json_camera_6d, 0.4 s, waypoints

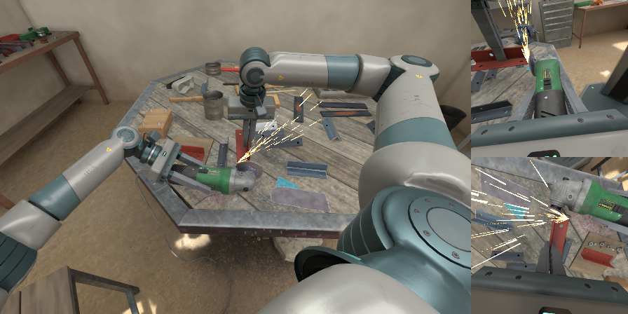R 41 -49 687, -2 62 78, -100 2 -3, 3. L -84 72 642, 85 44 29, -12 69 -71, 60. Base. Head -39 44. Camera 603, 0 -72 -70
{"right": {"position": [0.041, -0.049, 0.687], "rotation": [0.032, 0.784, -0.619, -0.999, 0.015, -0.032], "gripper": 0.003}, "left": {"position": [-0.084, 0.072, 0.642], "rotation": [0.513, -0.572, -0.640, -0.120, 0.691, -0.713], "gripper": 0.060}, "base": [0.000, 0.000, 0.000], "head": [-0.673, 0.766]}

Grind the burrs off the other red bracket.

{"right": {"position": [0.046, -0.048, 0.685], "rotation": [0.037, 0.781, -0.623, -0.999, 0.019, -0.036], "gripper": 0.000}, "left": {"position": [-0.084, 0.066, 0.640], "rotation": [0.491, -0.589, -0.642, -0.095, 0.696, -0.712], "gripper": 0.050}, "base": [0.000, 0.000, 0.000], "head": [-0.673, 0.766]}
